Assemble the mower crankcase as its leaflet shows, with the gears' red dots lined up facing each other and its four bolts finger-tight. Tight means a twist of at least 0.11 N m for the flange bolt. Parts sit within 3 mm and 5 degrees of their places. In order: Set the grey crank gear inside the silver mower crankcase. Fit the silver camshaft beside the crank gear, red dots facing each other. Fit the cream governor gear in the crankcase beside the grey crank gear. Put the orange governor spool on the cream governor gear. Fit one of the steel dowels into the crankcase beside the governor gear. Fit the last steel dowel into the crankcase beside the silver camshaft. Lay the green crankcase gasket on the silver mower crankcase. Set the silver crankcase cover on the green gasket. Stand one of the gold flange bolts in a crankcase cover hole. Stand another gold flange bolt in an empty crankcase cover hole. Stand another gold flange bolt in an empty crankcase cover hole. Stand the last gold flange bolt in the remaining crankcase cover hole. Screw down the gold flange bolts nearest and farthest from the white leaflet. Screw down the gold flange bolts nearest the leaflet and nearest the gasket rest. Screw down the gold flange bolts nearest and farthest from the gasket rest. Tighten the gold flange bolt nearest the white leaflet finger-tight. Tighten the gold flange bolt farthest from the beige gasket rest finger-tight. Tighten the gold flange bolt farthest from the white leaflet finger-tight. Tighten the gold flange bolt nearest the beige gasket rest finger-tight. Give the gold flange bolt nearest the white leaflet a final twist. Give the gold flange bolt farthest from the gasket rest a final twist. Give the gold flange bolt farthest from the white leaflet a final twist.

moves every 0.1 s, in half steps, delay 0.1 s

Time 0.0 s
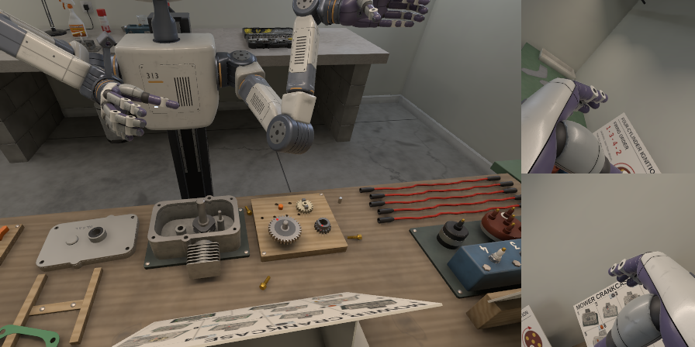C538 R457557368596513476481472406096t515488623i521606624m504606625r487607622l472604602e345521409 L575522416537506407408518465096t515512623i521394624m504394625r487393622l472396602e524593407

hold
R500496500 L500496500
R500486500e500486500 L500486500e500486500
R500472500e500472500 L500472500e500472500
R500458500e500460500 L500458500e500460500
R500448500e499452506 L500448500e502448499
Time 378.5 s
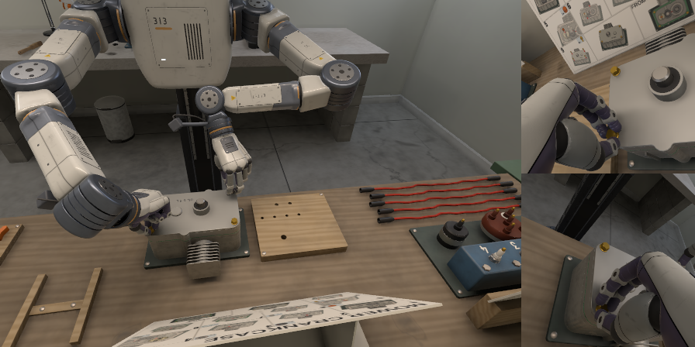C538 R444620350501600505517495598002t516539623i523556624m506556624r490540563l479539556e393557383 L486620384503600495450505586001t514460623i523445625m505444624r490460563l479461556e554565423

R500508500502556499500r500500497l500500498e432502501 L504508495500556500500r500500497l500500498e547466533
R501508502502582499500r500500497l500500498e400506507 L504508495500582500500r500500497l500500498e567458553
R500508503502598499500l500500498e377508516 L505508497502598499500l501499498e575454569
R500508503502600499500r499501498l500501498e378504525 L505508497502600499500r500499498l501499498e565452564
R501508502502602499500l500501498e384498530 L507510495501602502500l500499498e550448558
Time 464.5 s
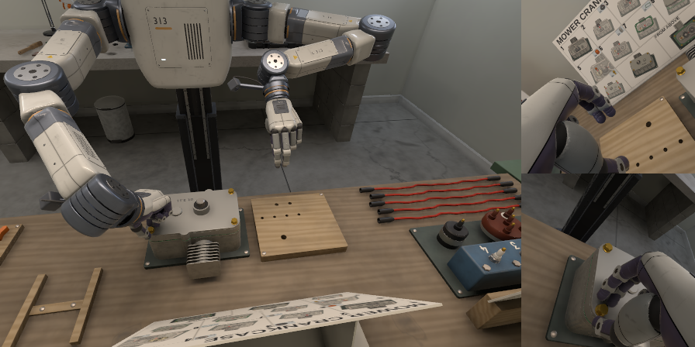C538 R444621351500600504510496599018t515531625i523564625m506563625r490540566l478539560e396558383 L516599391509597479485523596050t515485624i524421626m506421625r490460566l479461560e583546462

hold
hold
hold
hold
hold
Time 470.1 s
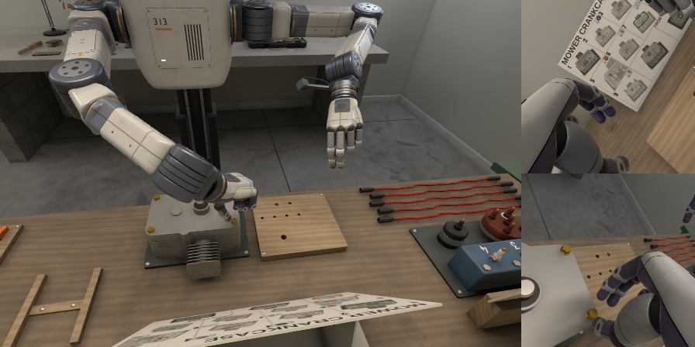C538 R490614358503600504565495576019t515530625i523564626m506564625r490540566l479539560e415557386 L551595386515594470529525592050t515485624i524421626m506421625r490460566l479461560e585542498

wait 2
R500516500
R500530500
R500532500
R502524499
R502520499
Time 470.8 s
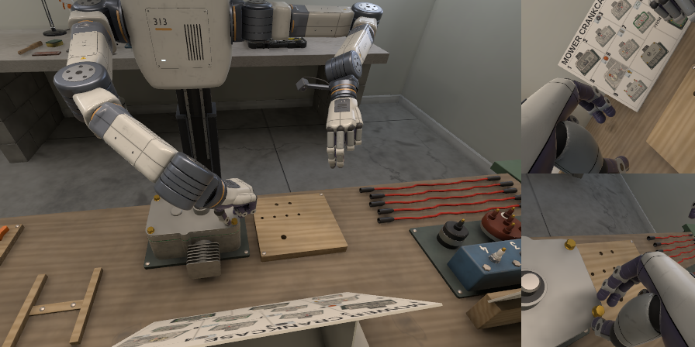C538 R490619358503600504565495576019t515530625i523564626m506564625r490540566l479539560e417559388 L551595386515594470529525592050t515485624i524421626m506421625r490460566l479461560e585542498

R501518502
hold
hold
hold
hold
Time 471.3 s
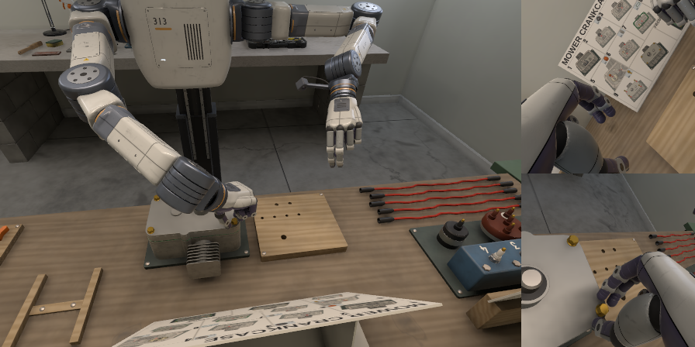C538 R490620358503600504565495576019t515529625i523564626m506564625r490540566l478539560e418560388 L551595387515594470529525592050t515485624i524421626m506421625r490460566l479461560e585542498

hold
hold
hold
hold
hold
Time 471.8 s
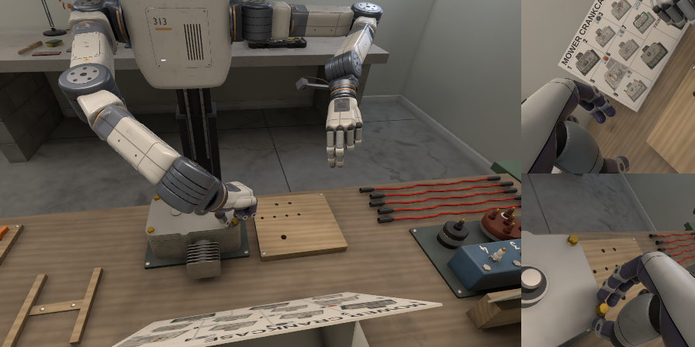C538 R490620358503600503565495576019t515529625i523564626m506564625r490540566l478539560e418560388 L551595387515594470529525592050t515485624i524421626m506421625r490460566l479461560e585542498

hold
hold
hold
hold
hold
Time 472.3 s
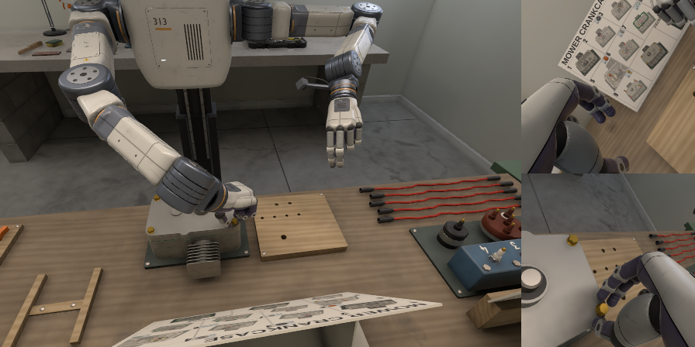C538 R490620358503600503565495576019t515529625i523564626m506564625r490540566l478539560e418560388 L551595387515594470529525592050t515485624i524421626m506421625r490460566l479461560e585542498

hold
hold
hold
hold
hold
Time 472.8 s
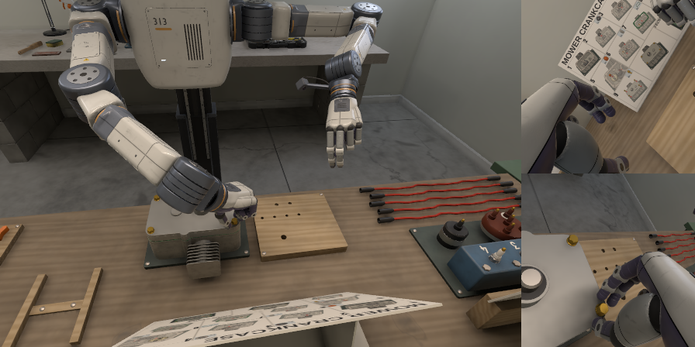C538 R490620358503600503565495576019t515529625i523564626m506564625r490540566l478539560e418560388 L551595387515594470529525592050t515485624i524421626m506421625r490460566l479461560e585542498

hold
hold
hold
hold
hold
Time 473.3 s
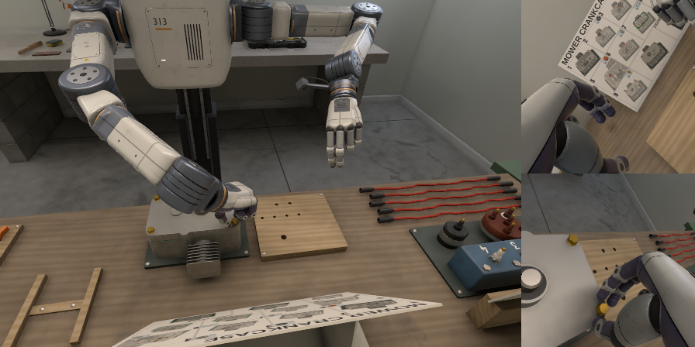C538 R490620358503600503565495576019t515529625i523564626m506564625r490540566l478539560e418560388 L551595387515594470529525592050t515485624i524421626m506421625r490460566l479461560e585542498

hold
hold
hold
hold
hold
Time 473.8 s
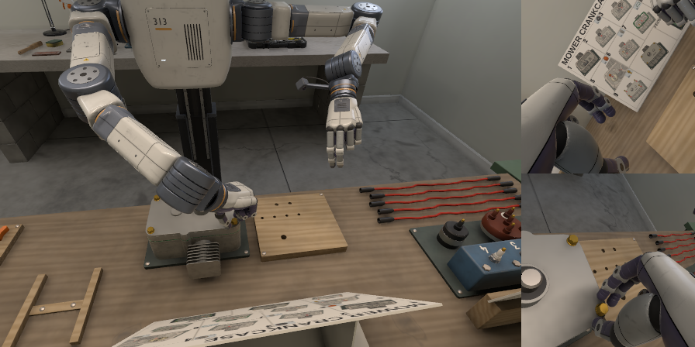C538 R490620358503600503565495576019t515529625i523564626m506564625r490540566l478539560e418560388 L551595387515594470529525592050t515485624i524421626m506421625r490460566l479461560e585542498

hold
hold
hold
hold
hold
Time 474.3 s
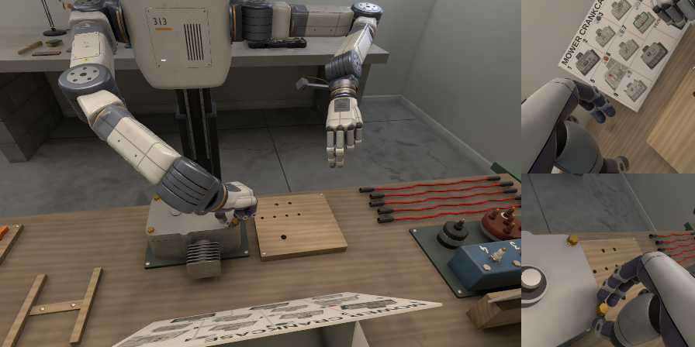C538 R490620358503600503565495576019t515529625i523564626m506564625r490540566l478539560e418560388 L551595387515594470529525592050t515485624i524421626m506421625r490460566l479461560e585542498

hold
hold
hold
hold
R500512500502502499500t500506500i500494500m500495500
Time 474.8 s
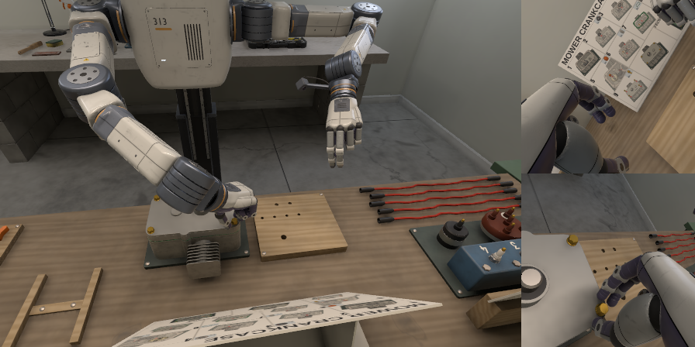C538 R490620358503600503565495576019t515529625i523564626m506564625r490540566l478539560e418560388 L551595387515594470529525592050t515485624i524421626m506421625r490460566l479461560e585542498

hold
R500512500502502499500t500506500i500494500m500495500
R500512500502502499500t501503499i500497499m500499499 L502502499
R500512500502504499500t501507498i499495499m500497499r500500498l501501498
R500510500500506500500t501509497i499495498m500496498r500500497
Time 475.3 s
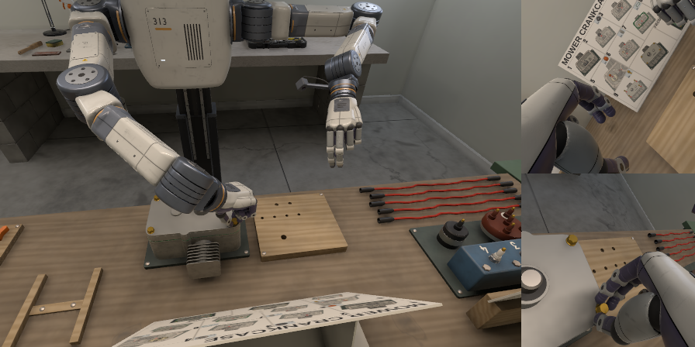C538 R490620358503600504566495575008t515536624i524557625m506559625r490540566l478539560e416560388 L551595387515594470529525592050t515485624i524421626m506421625r490460566l479461560e585542498

R501510502500508500500r500500497l501500497
R501508502502510499500r500500497l501500497
R501508502502516499500r500500497
R502508503500528500500r500500497l500500498e455502488
R502508503500558500500r500500497l500500498e419500481
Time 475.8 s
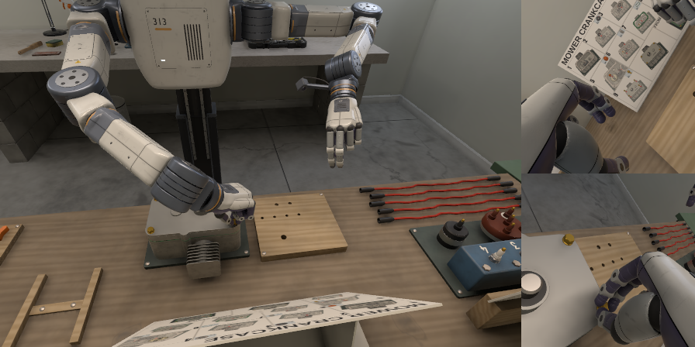C538 R490621357504600503574495567000t516541622i524555624m506556624r491540562l479539556e409561386 L551595387515594470529525592050t515485624i524421626m506421625r490460566l479461560e585542498

R501508504500586500500r500500497l500500498e391490481
R501508504502592499500r499500497l501501498e404478485
R502508503502584499500r499501498l501501498e435452487
R504508502500574500500l500501498e468434489
R504508502500562500500r500501499e485426493
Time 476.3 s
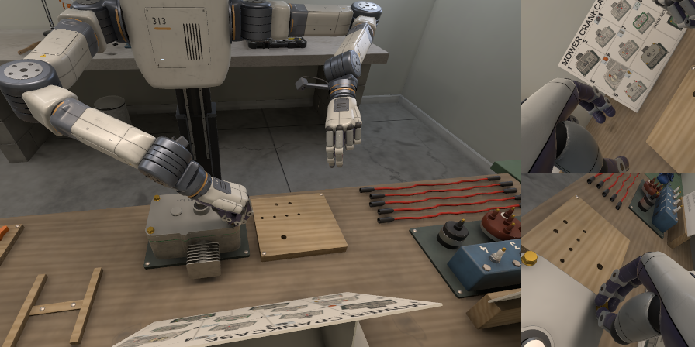C538 R490621358505600501599495512000t515541622i524555624m506556624r490540558l479540553e391555382 L551595387515594470529525592050t515485624i524421626m506421625r490460566l479461560e585542498

R504508502499554498500r500501499l500501499e502430496
R503508500502550499500r500501499l500501499e510450498
R504510502502550499500r500501499e504488499 Le500502500
R504510502501558502500r499501499e491540501
R506510501500568500500r499502499e491578504
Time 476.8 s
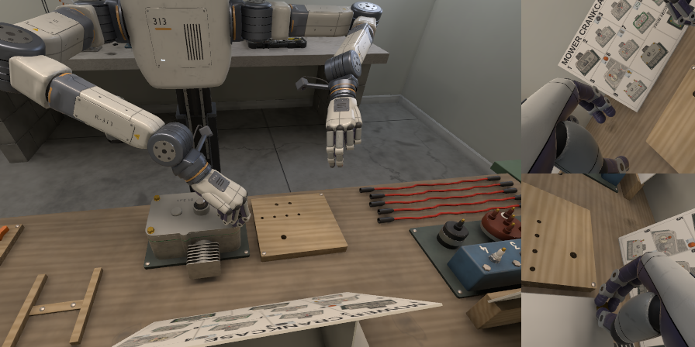C538 R490621359505600498593495464000t515541622i524555624m506556624r490542556l477542551e390541381 L551595387515594470529525592050t515485624i524421626m506421625r490460566l479461560e585542498

R506508498500578500500e507578507
R505508497500590500500e537558508
R507508495498602501500e563542510
R507508495498606501500e582534513
R505508494500608503500e597532520
